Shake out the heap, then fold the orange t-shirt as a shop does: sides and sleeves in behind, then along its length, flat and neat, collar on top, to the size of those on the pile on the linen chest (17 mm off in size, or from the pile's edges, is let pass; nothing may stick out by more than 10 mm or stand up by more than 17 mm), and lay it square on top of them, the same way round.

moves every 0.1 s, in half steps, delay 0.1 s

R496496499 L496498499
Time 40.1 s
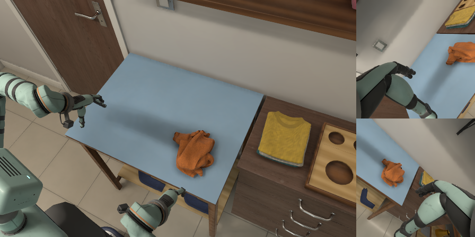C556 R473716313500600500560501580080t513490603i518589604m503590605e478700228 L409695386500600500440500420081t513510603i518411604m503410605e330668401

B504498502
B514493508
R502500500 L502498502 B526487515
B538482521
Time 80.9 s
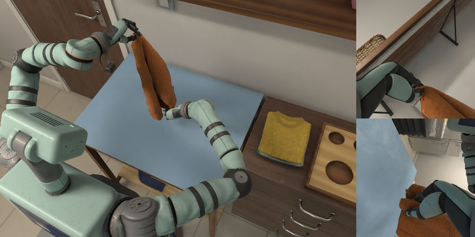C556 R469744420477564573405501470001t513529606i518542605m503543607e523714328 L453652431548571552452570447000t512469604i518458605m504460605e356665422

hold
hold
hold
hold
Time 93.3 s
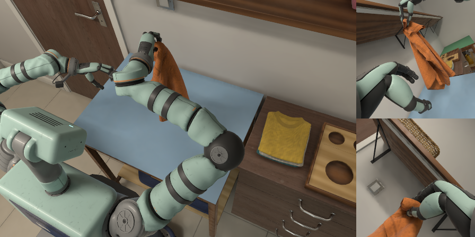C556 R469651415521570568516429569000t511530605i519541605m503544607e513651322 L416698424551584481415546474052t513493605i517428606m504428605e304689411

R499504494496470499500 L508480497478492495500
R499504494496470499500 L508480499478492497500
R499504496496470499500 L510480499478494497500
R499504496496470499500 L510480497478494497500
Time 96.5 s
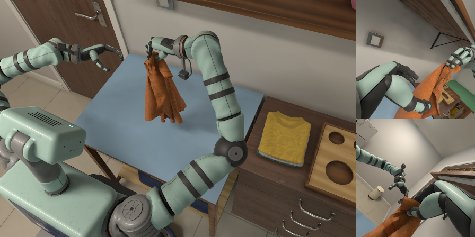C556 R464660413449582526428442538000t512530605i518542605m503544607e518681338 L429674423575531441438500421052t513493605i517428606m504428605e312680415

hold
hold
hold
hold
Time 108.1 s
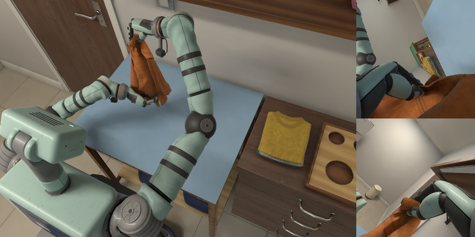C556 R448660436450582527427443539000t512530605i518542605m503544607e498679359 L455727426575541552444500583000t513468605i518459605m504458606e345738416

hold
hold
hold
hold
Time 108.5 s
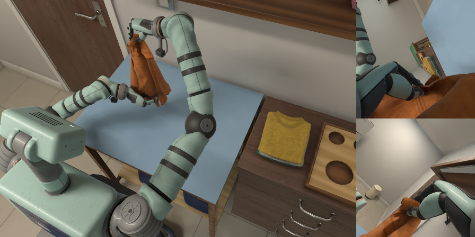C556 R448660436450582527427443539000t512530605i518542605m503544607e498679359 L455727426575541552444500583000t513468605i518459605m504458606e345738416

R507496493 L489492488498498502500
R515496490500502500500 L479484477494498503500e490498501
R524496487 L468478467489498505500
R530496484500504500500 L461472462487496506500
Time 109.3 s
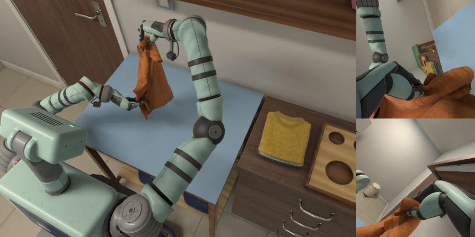C556 R458660432451582529429443542000t512530605i518542605m503544607e504681355 L441718414569554548439508579000t513468605i518459605m504458606e337732419

R534496484500504500500 L460448466481496508500
R532498486500504500500 L464446471479496507500e482452512
R530500486500506500500 L467444475477496505500
R530500484500506500500 L467440477477498503500
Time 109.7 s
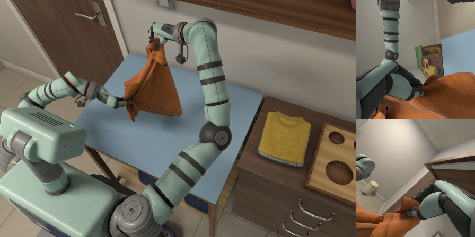C556 R466660429452582531432443545000t512530605i518542605m503544607e510682350 L432706407563566540435518574000t513468605i518459605m504458606e330717422

R530504486500506500500 L469436478477498503500
R528506486500506500500e519504478 L470432480477498503500
R528508486500506500500e519504478 L472430482478498501500
R528510488500506500500e514512484 L474426484478498501500
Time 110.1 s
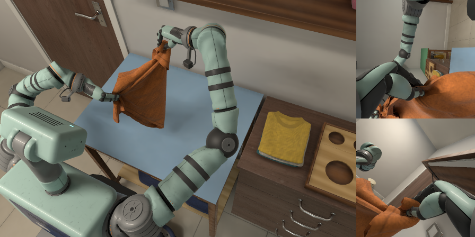C556 R473662426453582533434443548000t512530605i518542605m503544607e514684345 L425692402561573529433529569000t513468605i518459605m504458606e326705423

R524512489500504500500 L476424487479498503500
R524514489500504498500 L477424489479498503500
R522512489500506498500 L481426493480496501500
R517510490 L486434496482496500500
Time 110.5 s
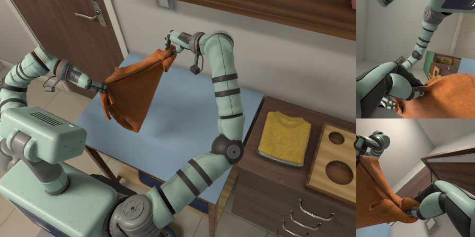C556 R478665425455582535435443550000t512530605i518542605m503544607e517686342 L420678400559578519431537563000t512468605i518459605m504458606e324696423

R513508492500504500500 L490446497486498500500
R509506493 L492460499492500501500
L494476499496500499500
hold
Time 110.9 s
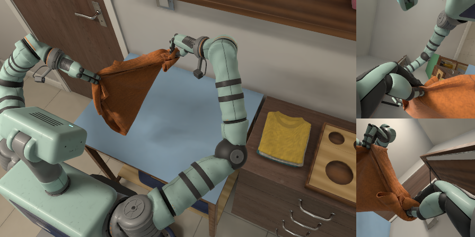C556 R481667423456582536437443552000t512530606i518541605m503544607e519688339 L419668400559580513430542558000t512468605i518459605m504458606e325689423

hold
L499498496500500500500
L499498496
hold
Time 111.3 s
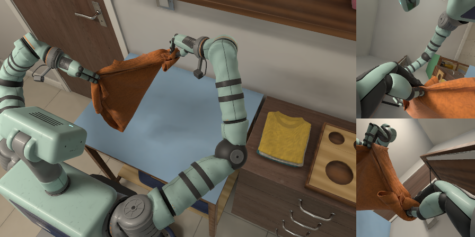C556 R481667423456582536437443552000t512530606i518541605m503544607e519688339 L418667400559580512430542558000t512468605i518459605m504458606e325689423

hold
R500498498
hold
hold
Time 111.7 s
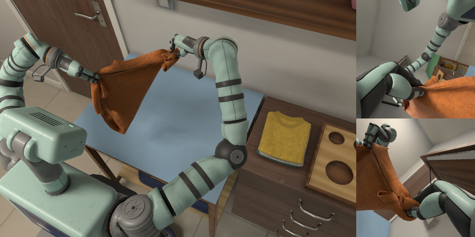C556 R481667423456582536437443552000t512530606i518541605m503544607e519688339 L418667400559580512430542558000t512468605i518459605m504458606e325689423

hold
hold
hold
hold
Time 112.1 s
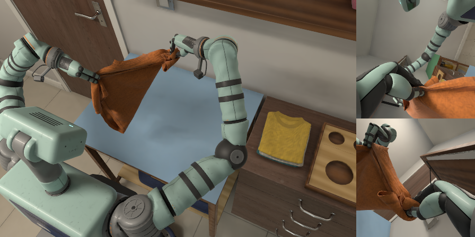C556 R481667423456582536437443552000t512530606i518541605m503544607e519688339 L418667400559580512430542558000t512468605i518459605m504458606e325689423

hold
hold
hold
hold
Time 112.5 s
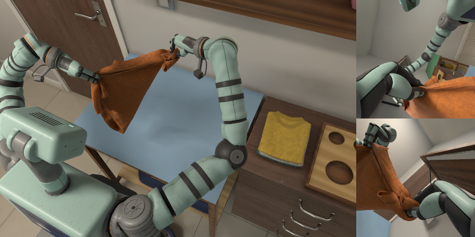C556 R481667423456582536437443552000t512530606i518541605m503544607e519688339 L418667400559580512430542558000t512468605i518459605m504458606e325689423

hold
hold
Li496519489m500501497
Lm500491500
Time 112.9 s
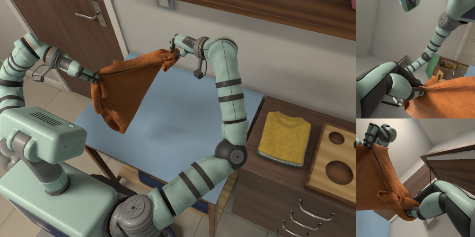C556 R481667423456582536437443552000t512530606i518541605m503544607e519688339 L418667400559580512430542558000t512467605i519459605m504456606e325689423

Lm500491499
Lm500491499
Lm500492498
Lm500496498
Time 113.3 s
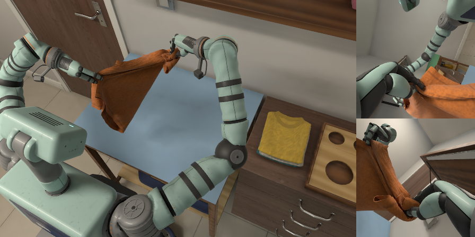C556 R481667423456582536437443552000t512530606i518541605m503544607e519688339 L418667400559580512430542558000t506451598i519461604m504440607e325689423

hold
hold
hold
hold
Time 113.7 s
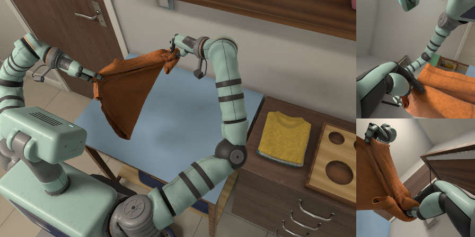C556 R481667423456582536437443552000t512530606i518541605m503544607e519688339 L418667400559580512430542558000t509439591i516470599m504435606e325689423

hold
hold
hold
hold
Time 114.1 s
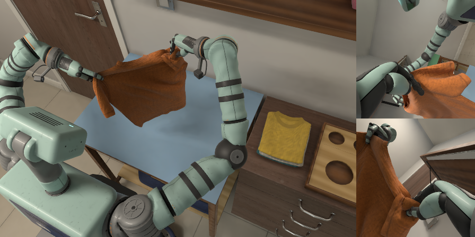C556 R481667423456582536437443552000t512530606i518541605m503544607e519688339 L418667400559580512430542558000t510436588i516472598m503435606e325689423

hold
hold
hold
hold
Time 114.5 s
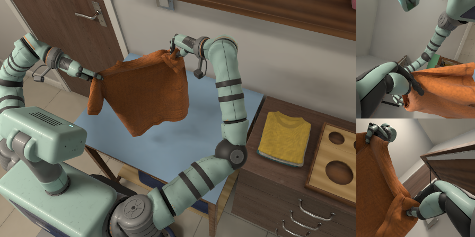C556 R481667423456582536437443552000t512530606i518541605m503544607e519688339 L418667400559580512430542558000t510436588i516472598m503435606e325689423

hold
hold
hold
hold
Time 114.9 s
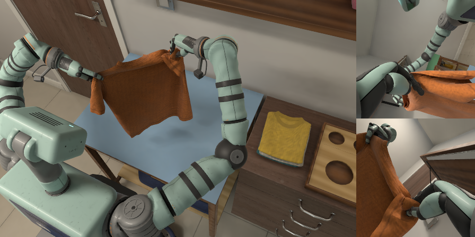C556 R481667423456582536437443552000t512530606i518541605m503544607e519688339 L418667400559580512430542558000t510436588i516472598m503435606e325689423

hold
hold
hold
hold
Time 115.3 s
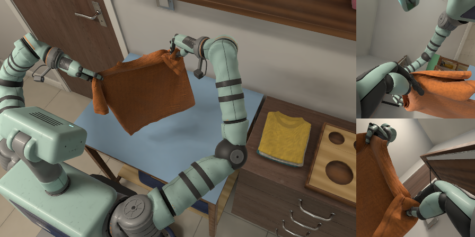C556 R481667423456582536437443552000t512530606i518541605m503544607e519688339 L418667400559580512430542558000t510436588i516472598m503435606e325689423

hold
hold
hold
hold
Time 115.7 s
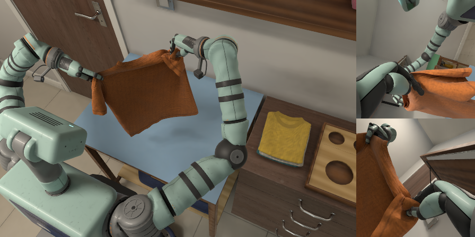C556 R481667423456582536437443552000t512530606i518541605m503544607e519688339 L418667400559580512430542558000t510436588i516472598m503435606e325689423

hold
hold
hold
hold
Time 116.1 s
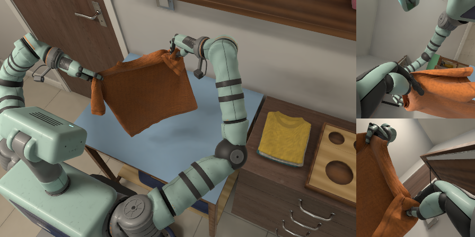C556 R481667423456582536437443552000t512530606i518541605m503544607e519688339 L418667400559580512430542558000t510436588i516472598m503435606e325689423

hold
hold
hold
hold
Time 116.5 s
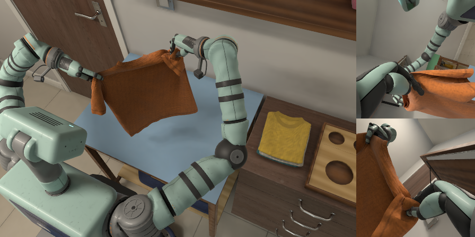C556 R481667423456582536437443552000t512530606i518541605m503544607e519688339 L418667400559580512430542558000t510436588i516472598m503435606e325689423

hold
hold
hold
hold
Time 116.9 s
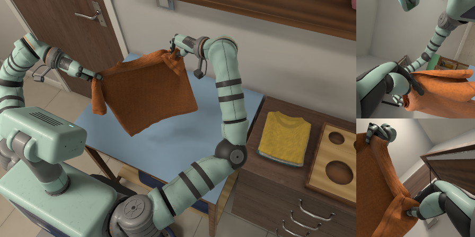C556 R481667423456582536437443552000t512530606i518541605m503544607e519688339 L418667400559580512430542558000t510436588i516472598m503435606e325689423

Lm500508499
hold
hold
hold
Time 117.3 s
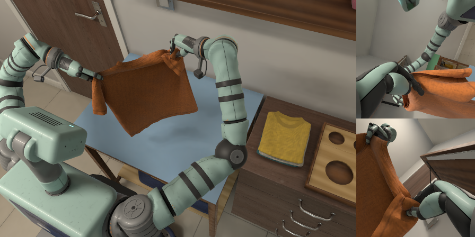C556 R481667423456582536437443552000t512530606i518541605m503544607e519688339 L418667400559580512430542558000t510437589i516472598m503437606e325689423

hold
hold
hold
hold
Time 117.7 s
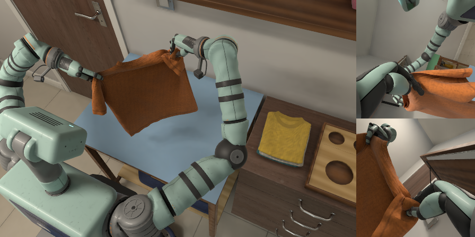C556 R481667423456582536437443552000t512530606i518541605m503544607e519688339 L418667400559580512430542558000t510437589i516472598m503437606e325689423

hold
hold
R494468511 L492468511
R492452515 L492454515
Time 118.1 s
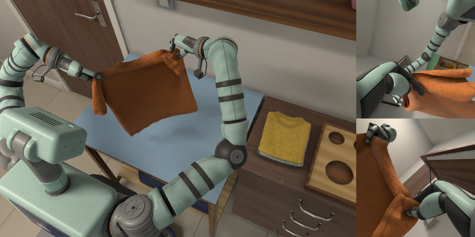C556 R481665425456582536437443552000t512530606i518541605m503544607e517686341 L418665401559580512430542558000t510437589i516472598m503437606e325687423

R505516474 L507516475
R520576440 L520574440
R508512483 L506510483
R487434537 L485432538
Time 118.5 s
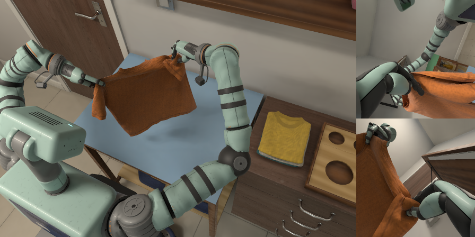C556 R482671419456582536437443552000t512529606i518541605m503544607e521691335 L420671396559580513430542558000t510437589i516472598m503437606e325689423

R491486509 L491484509
R508568457e540556441 L508568457
R510540471 L508538473
R496474516 L494470517
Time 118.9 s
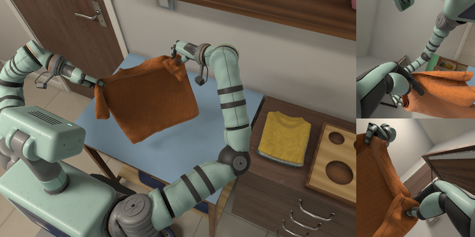C556 R482672419456582536437443553000t512529606i518541605m503544607e522691335 L420673396559580512430542558000t510437589i516472598m503437606e325689423

R488466527 L486464528
hold
R496496501 L496496501
hold
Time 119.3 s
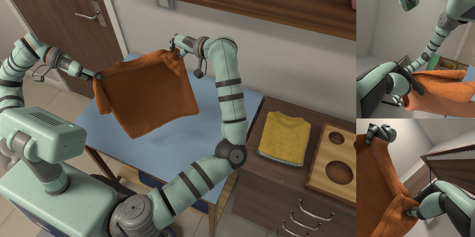C556 R480667424456582536436443552000t512530606i518541605m503544607e519688339 L418668400559580512430542558000t510437589i516472598m503437606e325688423

hold
hold
hold
hold
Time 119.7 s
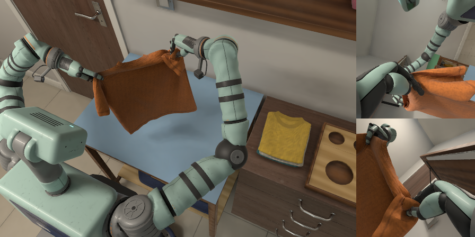C556 R481667423456582536437443552000t512530606i518541605m503544607e519688339 L419667400559580513430542558000t510437589i516472598m503437606e325688423

hold
hold
hold
hold
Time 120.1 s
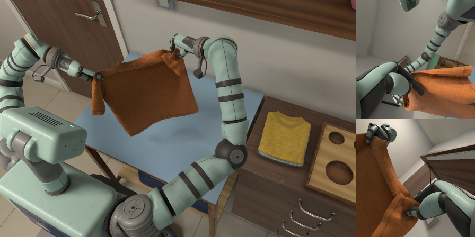C556 R481667423456582536436443552000t512530606i518541605m503544607e519688339 L418667400559580512430542558000t510437589i516472598m503437606e325688423

hold
hold
hold
hold
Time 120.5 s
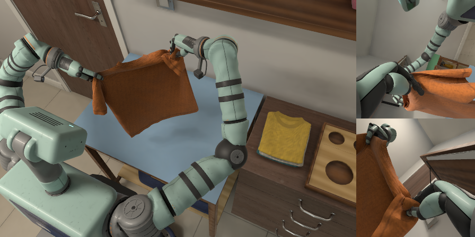C556 R481667423456582536437443552000t512530606i518541605m503544607e519688339 L418667400559580512430542558000t510437589i516472598m503437606e325688423

hold
hold
hold
hold
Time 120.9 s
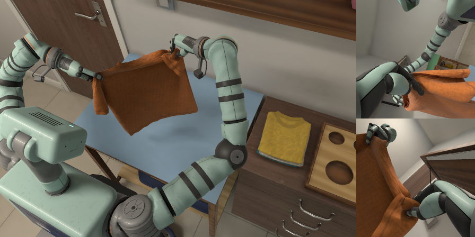C556 R481667423456582536437443552000t512530606i518541605m503544607e519688339 L418667400559580512430542558000t510437589i516472598m503437606e325688423

hold
hold
hold
hold
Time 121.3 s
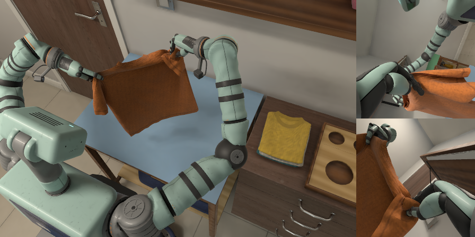C556 R481667423456582536437443552000t512530606i518541605m503544607e519688339 L418667400559580512430542558000t510437589i516472598m503437606e325688423

hold
hold
hold
hold
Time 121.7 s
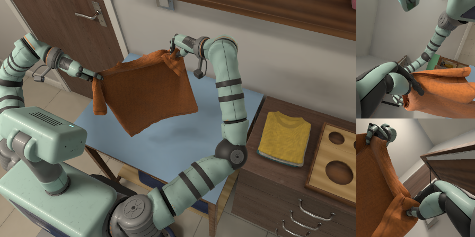C556 R481667423456582536437443552000t512530606i518541605m503544607e519688339 L418667400559580512430542558000t510437589i516472598m503437606e325688423

hold
hold
hold
hold
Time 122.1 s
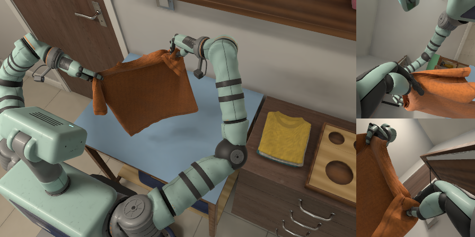C556 R481667423456582536437443552000t512530606i518541605m503544607e519688339 L418667400559580512430542558000t510437589i516472598m503437606e325688423

R500500498 L498500498
R500514500e498530514 L500512500e505518507
R502534502e499560526 L502530502e505534511
R503548504e502574527 L501544504498500502500e504546513
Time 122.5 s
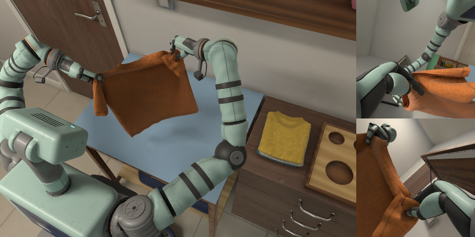C556 R481672424456582536437443552000t512530606i518541605m503544607e519695342 L419672400559580512430542558000t510437589i516472598m503437606e325692424

R502548502500500502500e505570521 L500546502e502548512
R498544498e508566517 L499544496e500546512
R495530491e508554517 L495534491502500498500e500538512
R495512489502500498500e506538517 L493518489e504528513
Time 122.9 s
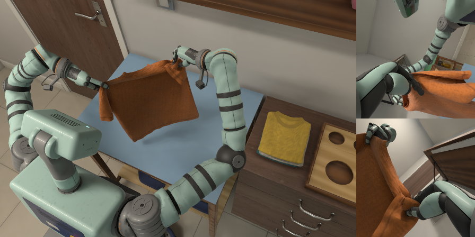C556 R481682425455582535437443553000t512530606i518541605m503544607e520706345 L419681401558581512430542557000t510437589i516472598m503437606e325700426

R495496489e503516510 L495500489
hold
hold
hold
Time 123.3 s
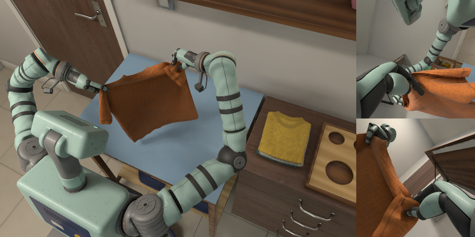C556 R481682423456582536437443552000t512530606i518541605m503544607e522711346 L418682400559580513430542558000t510437589i516472598m503437606e325702427

hold
L500498500
hold
hold
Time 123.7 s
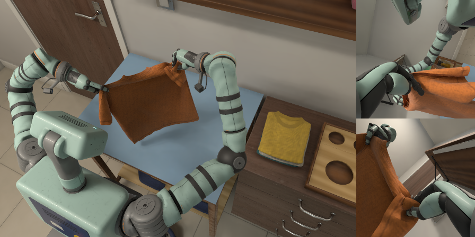C556 R481682424455582536437443552000t512530606i518541605m503544607e521711346 L418682400559580512430542558000t510437589i516472598m503437606e325703427

hold
hold
hold
hold
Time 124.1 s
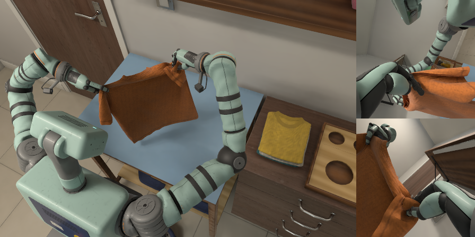C556 R481682423455582536437443552000t512530606i518541605m503544607e521711346 L418682400559580512430542558000t510437589i516472598m503437606e325703427

hold
hold
hold
hold
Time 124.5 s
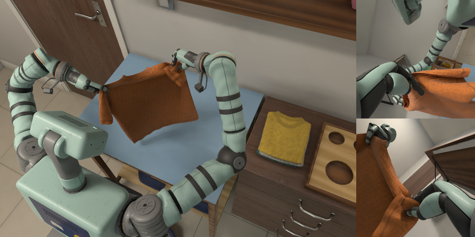C556 R481682423455582536437443552000t512530606i518541605m503544607e521711346 L418682400559580512430542558000t510437589i516472598m503437606e325703427

hold
hold
hold
hold
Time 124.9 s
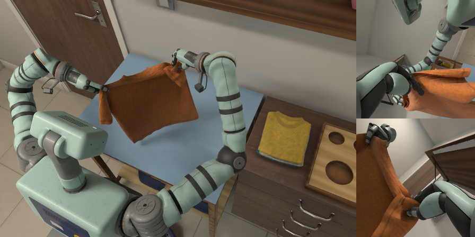C556 R481682423455582536437443552000t512530606i518541605m503544607e521711346 L418682400559580512430542558000t510437589i516472598m503437606e325703427

hold
R502496498 L501498496
R510496497 L509496493
R521496497500502500500 L522494489498498500500
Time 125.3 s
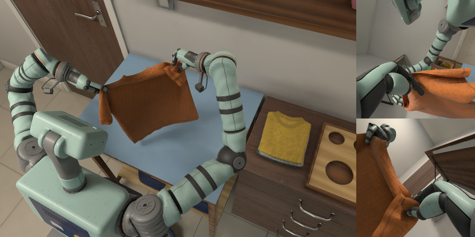C556 R481682424455582536437443552000t512530606i518541605m503544607e521711346 L419682400559580512430542558000t510437589i516472598m503437606e325703427

R531496498502506500500 L535494482
R539496497502506500500 L545494478498498500500
R545496498502506500500 L556494475496498501500
R551496499502508500500 L562494472494498501500
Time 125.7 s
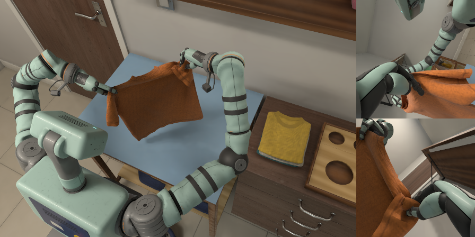C556 R488682424456581538439442554000t512530606i518541605m503544607e522711345 L427682396558581512429543556000t510437589i516472598m503437606e332699429

R553496497502508500500 L565494470494498499500
R553496497502508500500 L567494469494498499500
R551496497502508500500 L567494469494498499500
R549496498502508502500 L569494469494498499500
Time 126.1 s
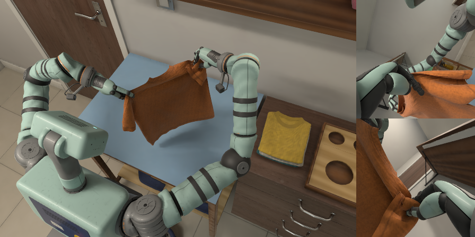C556 R500682424458580542443441556000t512529606i518541605m503544607e524710342 L442681390557582509428544553000t510437589i516472598m503437606e347694431

R547496498502508502500 L568494471496498499500
R547496498502508500500 L566494471494496499500
R545496498502508500500 L567494469494496499500
R543498498502508500500 L567496469494498499500
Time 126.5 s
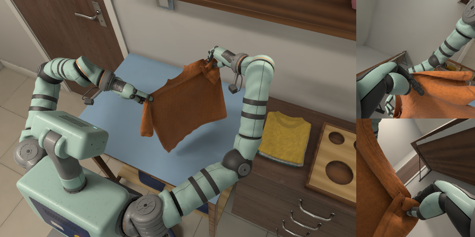C556 R513681424459579545447439559000t511529606i518541605m503544607e525708341 L460681384555583506426546549000t510437589i516472598m503437606e366689429

R540498499502510500500 L566496471492498499500
R538498499502510500500 L566496473490496499500
R538498499504510501500 L566498473488496496500
R536498499504510501500 L566498473488496496500
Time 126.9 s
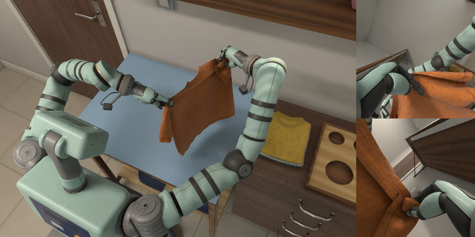C556 R521682424461578549451438561000t511529606i518541605m503544607e525707340 L473681378555583502425549544000t510437589i516472598m503437606e377687426

R536500499504510503500 L564498472488496496500
R534500499504510503500 L564498472490498497500
R531502498502510500500 L564500472490498497500
R529502498502508500500 L562500474488496496500
